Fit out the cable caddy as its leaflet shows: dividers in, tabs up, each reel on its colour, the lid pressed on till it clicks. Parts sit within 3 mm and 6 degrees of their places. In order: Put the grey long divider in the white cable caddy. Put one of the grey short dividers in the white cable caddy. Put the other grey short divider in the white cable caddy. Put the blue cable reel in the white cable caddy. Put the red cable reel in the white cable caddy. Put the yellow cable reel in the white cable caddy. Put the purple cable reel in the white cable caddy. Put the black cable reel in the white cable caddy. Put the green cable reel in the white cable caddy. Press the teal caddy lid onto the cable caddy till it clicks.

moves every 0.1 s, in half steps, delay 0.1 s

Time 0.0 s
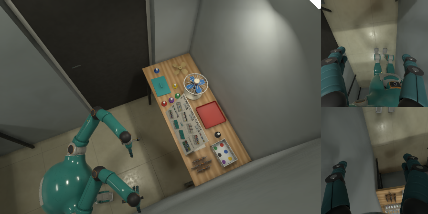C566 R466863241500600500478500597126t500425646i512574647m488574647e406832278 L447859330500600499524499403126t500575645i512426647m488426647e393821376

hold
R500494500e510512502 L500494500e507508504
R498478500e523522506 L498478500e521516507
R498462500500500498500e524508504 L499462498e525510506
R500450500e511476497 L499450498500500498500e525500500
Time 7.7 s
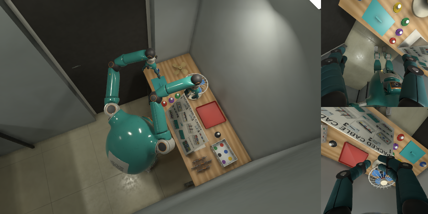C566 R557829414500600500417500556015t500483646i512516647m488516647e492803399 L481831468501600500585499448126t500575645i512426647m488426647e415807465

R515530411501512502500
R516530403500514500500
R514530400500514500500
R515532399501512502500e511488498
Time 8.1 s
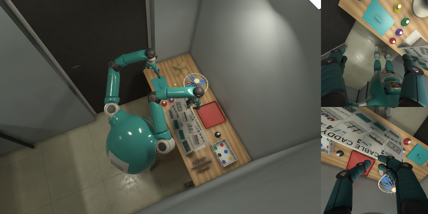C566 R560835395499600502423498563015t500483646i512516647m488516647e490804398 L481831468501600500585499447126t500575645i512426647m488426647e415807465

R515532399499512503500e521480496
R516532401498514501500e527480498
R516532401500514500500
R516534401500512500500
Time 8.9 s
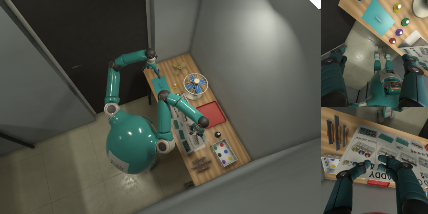C566 R566851352497600504436495577015t500483646i512516647m488516647e507794397 L481832469501600500585499447126t500575645i512426647m488426647e415808465

R522534402500514500500
R523542404500514500500
R524548410500512500500
R523558415500512500500
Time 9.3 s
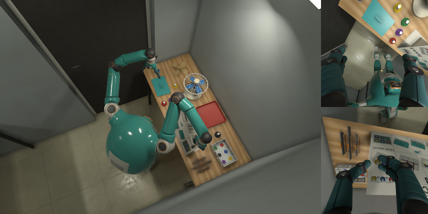C566 R570859331496600506444493583015t500483646i512516647m488516647e528786389 L481831468501600500585499448126t500575645i512426647m488426647e415808465

R521566419500514500500e604494443
R516574427500514500500e599502439
R514582435499514498500e593514438
R508586441499514498500e588524437
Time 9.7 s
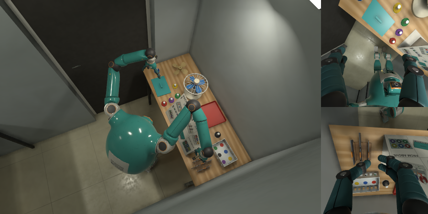C566 R574875314496600508453492588015t500483646i512516647m488516647e552785376 L481831468501600500585499448126t500575645i512426647m488426647e415807465

R502582447500512500500e579524430
R497566457500510500500
R494546471
R496524486499504498500
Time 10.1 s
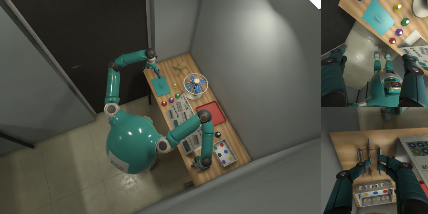C566 R574891303496600508461491591015t500483646i512516647m488516647e569790361 L481831468501600500585499447126t500575645i512426647m488426647e415808465

R498506497500502500500
hold
hold
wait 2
R501500502
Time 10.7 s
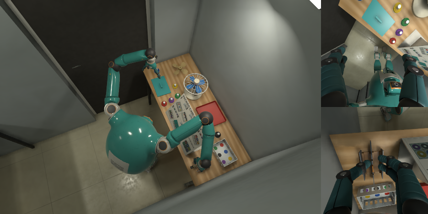C566 R574893302497600508461491592015t500483646i512516647m488516647e571791358 L481831468501600500585499448126t500575645i512426647m488426647e415808465

R502500503
hold
hold
hold
R500522496
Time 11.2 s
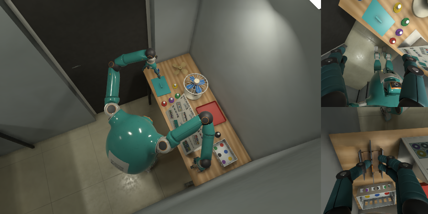C566 R574893303497600508461491592015t500483646i512516647m488516647e571791359 L481831468501600500585499448126t500575645i512426647m488426647e415808465

R501542490
R502552492
R501552494
R501542497
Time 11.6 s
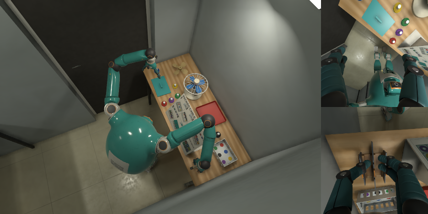C566 R574900301497600509461491592015t500483646i512516647m488516647e575794354 L481831468501600500585499448126t500575645i512426647m488426647e415808465

R499530498
R498516501
hold
R500500500
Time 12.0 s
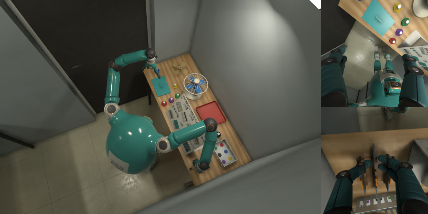C566 R574907301497600508461491592015t500483646i512516647m488516647e579797350 L481831468501600500585499448126t500575645i512426647m488426647e415808465

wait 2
Rt500505500i500495500m500495500
hold
Rt500506500i500495500m500495500
Rt500506500i500495500m500495500
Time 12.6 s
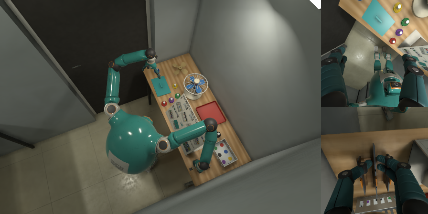C566 R574907301497600508461491592008t500487646i512512647m488512647e579797350 L481831468501600500585499448126t500575645i512426647m488426647e415808465

Rt500505500i500495500m500495500
Rt500505500i500495500m500495500
R500486500t500504498i500497499m500497499
R500462500t500512494i500491496m500491496
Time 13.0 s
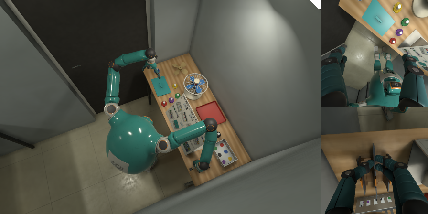C566 R574907301497600508461491592000t500491646i512508647m488508647e579797350 L481831468501600500585499448126t500575645i512426647m488426647e415808465

R512442509500514500500t500519489i500486492m500485492
R537434522500536500500t500521487i500484491m500483491
R560440533500552500500t500521488i500484492
R575454541500560500500
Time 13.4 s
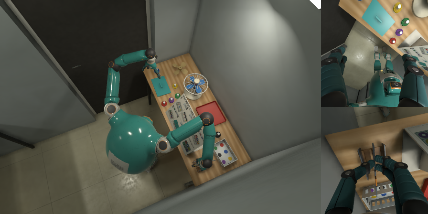C566 R579894304499600508478491597000t500493645i512507646m488507646e573794358 L481831468501600500585499448126t500575645i512426647m488426647e415808465

R582468546501562502500
R588478547503562501500
R589488549502562499500
R586494552502564499500e494528532
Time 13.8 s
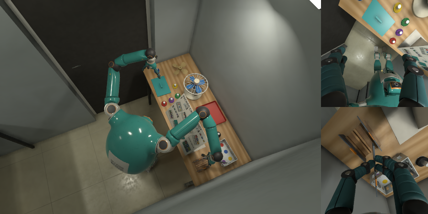C566 R598888314502600508524492597000t500493645i512507646m488507646e568797370 L481831468501600500585499448126t500575645i512426647m488426647e415808465

R582496557502562499500e496530528
R579498564502562499500e493534530
R570500572502562499500e489536535
R561500580500562500500e484534536
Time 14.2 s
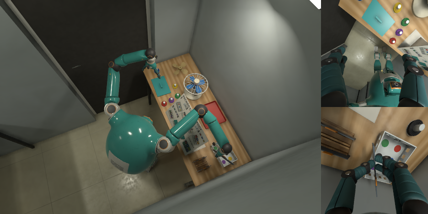C566 R616887327505600507565492575000t500493645i512507646m488507646e567805377 L481831468501600500585499448126t500575645i512426647m488426647e415807465

R548500574500554500500
R535500556501542497500
R521504534502526499500
R508500514502512499500
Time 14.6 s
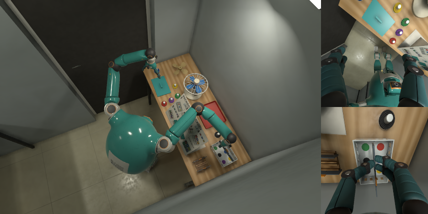C566 R626887341507600504588492547000t500493645i512507646m488507646e564812384 L481831469501600500585499448126t500575645i512426647m488426647e415807465

hold
hold
hold
hold
hold
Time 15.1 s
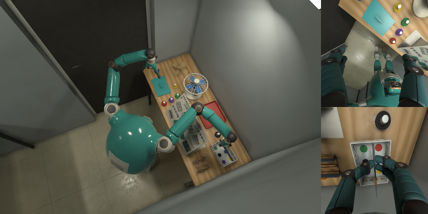C566 R626887342508600504589491545000t500493645i512507646m488507646e564813384 L481831468501600500585499448126t500575645i512426647m488426647e415808465

hold
R500518496496500498500
R499534494493500497500
R500536496493500497500
R498532497
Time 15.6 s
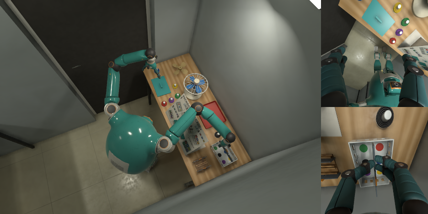C566 R626892341509600501589491545000t500493645i512507646m488507646e564815385 L481831468501600500585499448126t500575645i512426647m488426647e415808465

R499528498499500498500
R499524498t500520489m500483491
R500524500
R500524500
